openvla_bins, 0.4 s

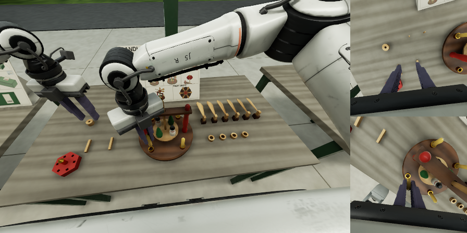R -96 78 414, 0 63 78, 81 -46 37, 12. L -336 -1 453, 0 62 78, 100 -1 1, 45. Base. Head -6 52. Camera 500, 0 -62 -78

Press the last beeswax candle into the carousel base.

125 140 142 128 128 128 1 128 128 128 128 128 128 90 128 128 128 128 128
